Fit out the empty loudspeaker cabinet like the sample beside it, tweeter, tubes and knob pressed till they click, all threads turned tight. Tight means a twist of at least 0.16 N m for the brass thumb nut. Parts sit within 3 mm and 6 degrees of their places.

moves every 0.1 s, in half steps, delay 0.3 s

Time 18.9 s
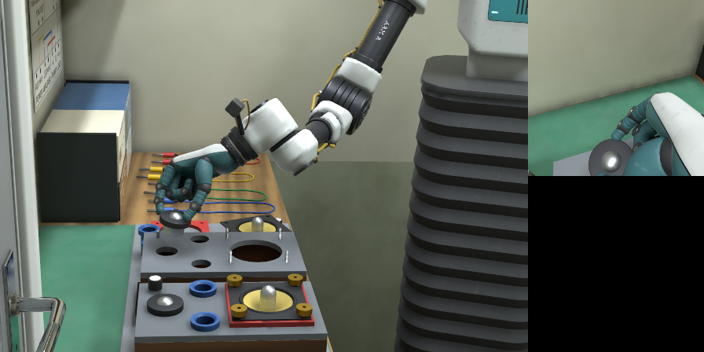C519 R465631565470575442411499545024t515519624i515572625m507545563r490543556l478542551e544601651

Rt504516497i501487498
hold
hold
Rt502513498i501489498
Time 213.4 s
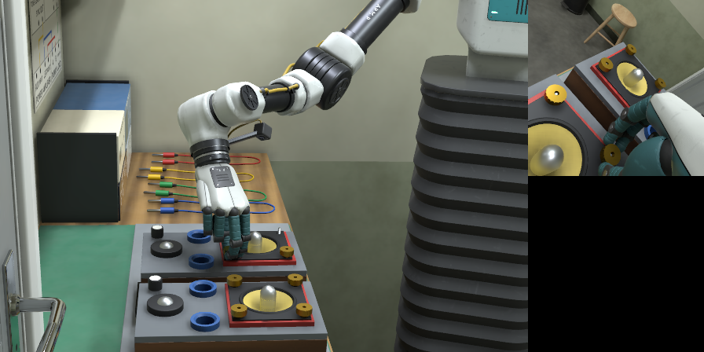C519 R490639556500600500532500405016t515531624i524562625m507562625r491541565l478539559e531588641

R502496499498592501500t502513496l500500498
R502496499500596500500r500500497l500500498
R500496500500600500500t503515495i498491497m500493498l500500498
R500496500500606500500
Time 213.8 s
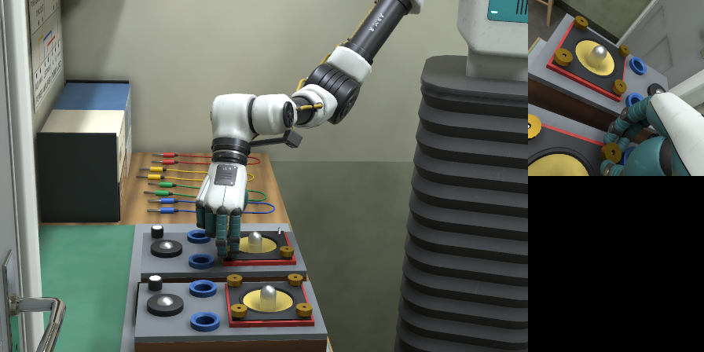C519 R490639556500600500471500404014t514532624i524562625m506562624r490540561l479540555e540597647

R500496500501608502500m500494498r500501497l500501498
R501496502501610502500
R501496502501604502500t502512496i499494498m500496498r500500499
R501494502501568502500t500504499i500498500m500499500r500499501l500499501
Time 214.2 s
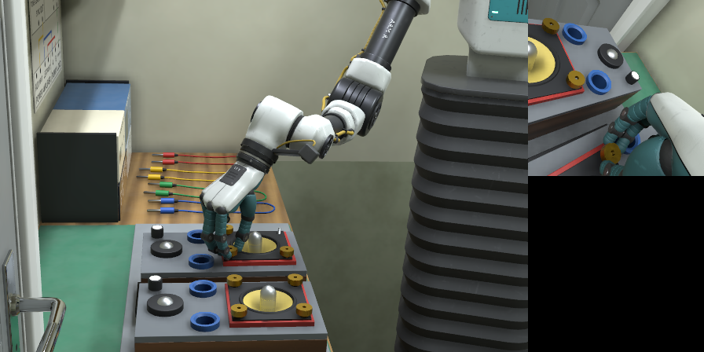C519 R490639556501600499414500449014t515532624i524561625m506561624r490540559l478540553e551599637

R500494503503524500500t500499500i500502500m500501500
R500496503502464499500t501497500i500504500m500503500r500500501
R501496504502414499500t501496500i500506500m500505500r500500501
R502496503500392500500i500504500
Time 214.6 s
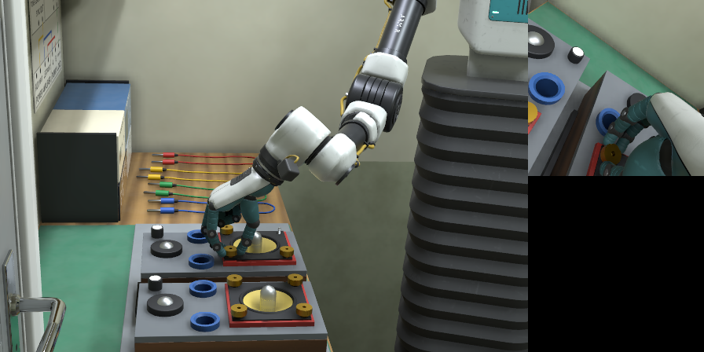C519 R490639556499600499400500507015t514531624i524561625m506561625r490540558l478540553e555592626

R504496502500386500500
R504496499500390500500i500501500m500502500r500500502l501500502
R504496499500396500500t500499500i500502500m500502500r500501503l501499504
R503498500499402498500r500500504
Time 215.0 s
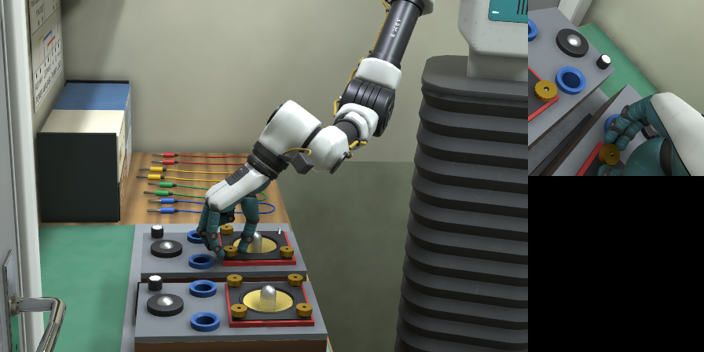C519 R490639556500600500414500450024t515527624i524566625m506566625r490540559l478540553e549599640

R503496500499406498500r500500504l500500504
R503496500499410498500t500504500i500497500m500496500r500500504l500500503
R503496500499412498500
R503496500499412498500t500504500
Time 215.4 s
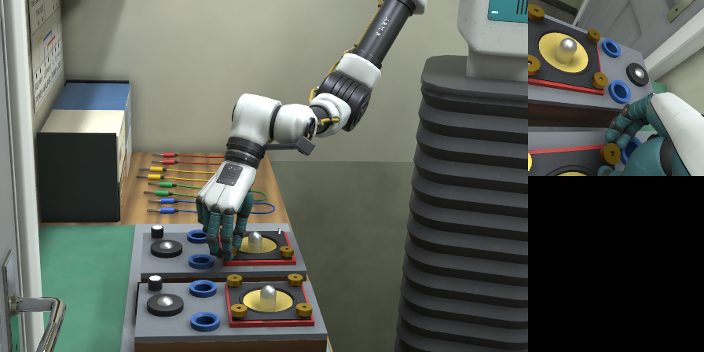C519 R490640556500600501471500404027t515526624i524568625m506568625r490540563l479539557e537596647

R504492502499436498500t500504500i500497500m500496500
R506492501t500499500i500497500
R504494502500516500500i500497501
R502496503500556500500t500505499i499500500
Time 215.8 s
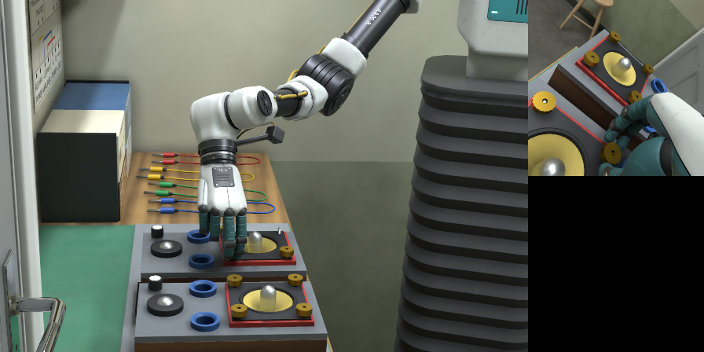C519 R490640556500600500533500405020t515529624i524565625m506564625r490540566l479539559e530585638

R502496503500578500500t501512497i499498499m500497498r500500497l500501498
R502496503500588500500t502516495i499496497m500495497l501500497
R503496500500592500500t502515496i499494498m499493497
R502496499500594500500t502513496i499493498r500500497l501501498
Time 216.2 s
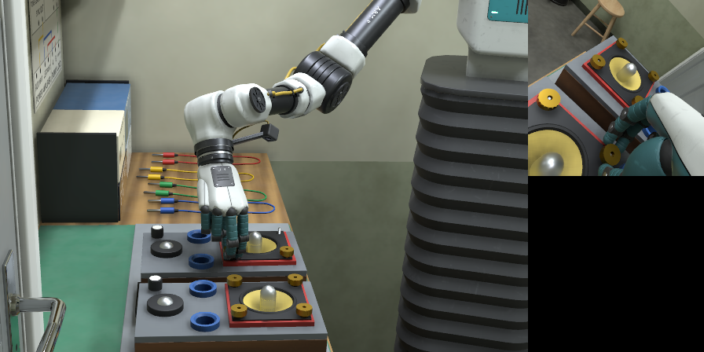C519 R490639556500600500514500401018t515530624i524563625m506562625r490540566l479539559e533592645

R502496499498598501500m500492497l501500498
R502496499500602503500t502514496i499493498r500500497l500500498
R500496500501608502500m500494498r500500497l500500498
R500496500501610502500
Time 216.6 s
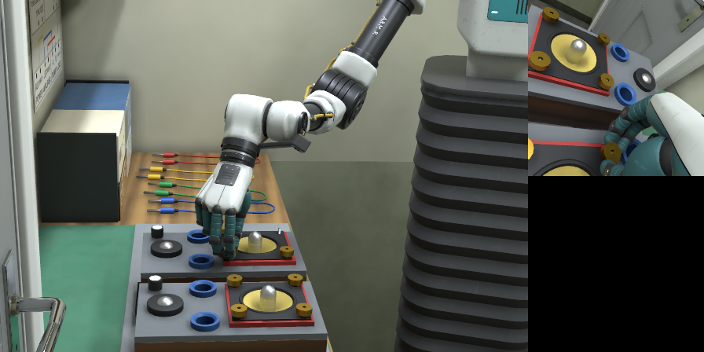C519 R490639556501600500449500414014t515532624i524562625m505561624r490540562l479540556e544599645

R500496500501612502500r500501497l500501498
R501496502501592502500t501508498i499497499m500497499r500500499l500500499
R501494502501552502500t500501500i500501500m501500500r500500501l500500501
R500496503502498499500t501498500i500503500m501502500
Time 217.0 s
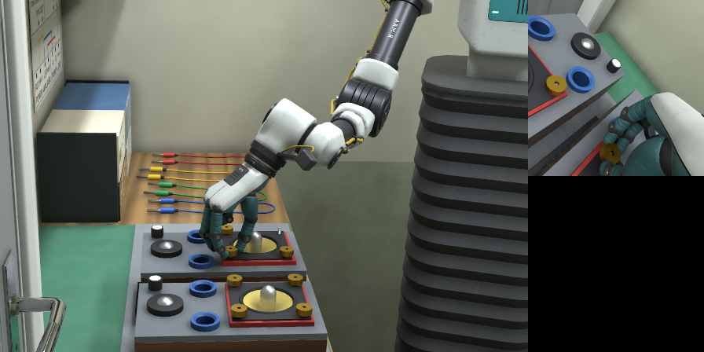C519 R490639556500600499406500465014t515532624i524562624m506560624r490540559l479540554e552598635

R500496503502442499500t501497500i500505500m500504500
R501496502500402500500t501497499m500504499
R504496502500388500500i500502500m500503500
R504496502500390500500
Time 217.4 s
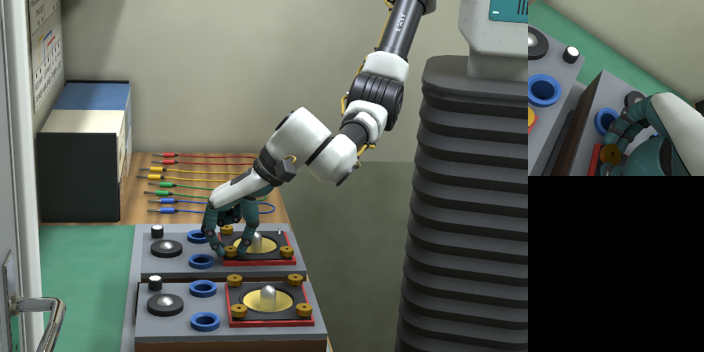C519 R490639556500600500400500498018t514529624i524563624m507561625r491540560l479540554e554595630

R503496500500392500500t500499500m500502500r500500502l500500501
R503496500500398500500t500499501i500501501m500503501l501499503
R503496500498402501500i500502501l501498503
R504496499499406498500i500501501m500501501r499500505l500499504
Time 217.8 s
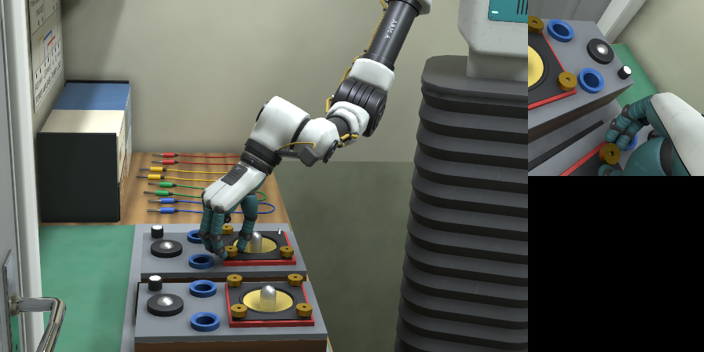C519 R490639556500600500424500434024t515527623i524566624m506565624r491541560l479540554e548600642

R503494500499410498500t500505500i500495500m500495500l500500503
R503494500499410498500
R503496500499418498500t500505500i500494500m500495500r500500501
R503494500499448498500t500501500i500499500m500499500
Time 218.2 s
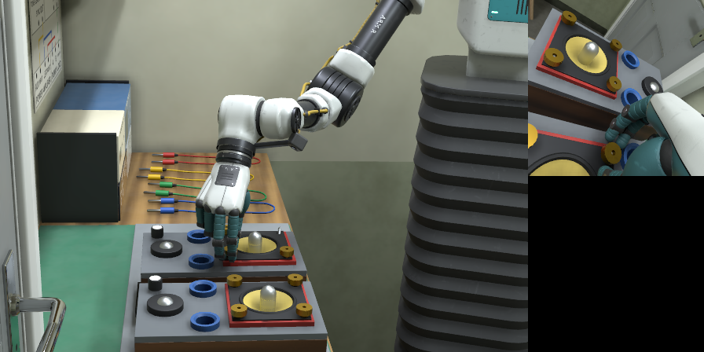C519 R490640556499600501485500401027t515526624i524568625m506568625r490540563l479538558e536595646

Rt501507498i499497499m500497499r500500499l500500499
R504494502500496500500t501514496i499494498m500495498r500500497l501500497
Rt501517495i499493498m499494497
Rt501517495i499492497m499493497r500500497
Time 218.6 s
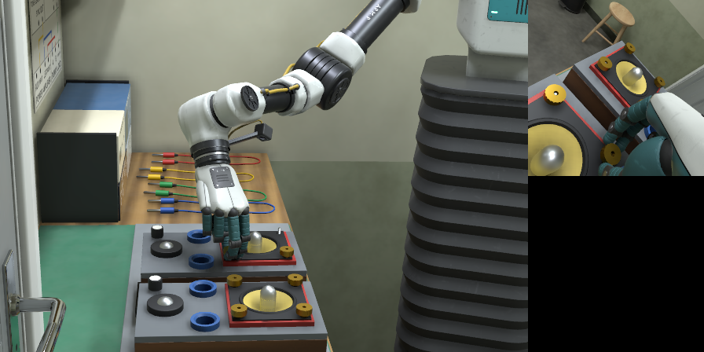C519 R490640556500600500540500408018t515529625i524562626m506563625r490540566l479539560e530584637

Ri498492497r500500497l501500497
Rt502516495
R503494500500520500500r500500497
R503494500500554500500i499492498r500501497l500500498
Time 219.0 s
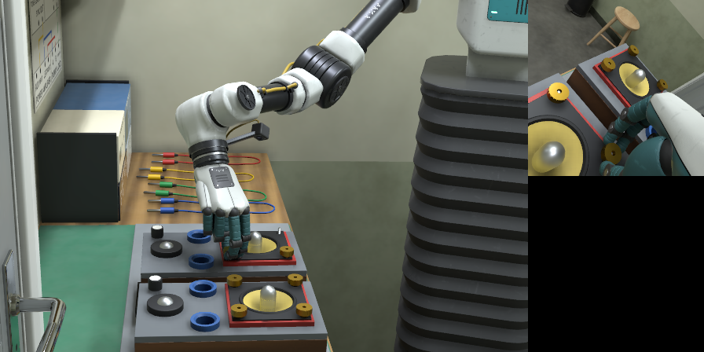C519 R490640556500600500540500409015t515531624i524562625m506561624r490540563l479539557e530584637

R504494502498578501500
R504494502498586501500
R503494500500588500500r500501498l500501498
R500496500500592500500
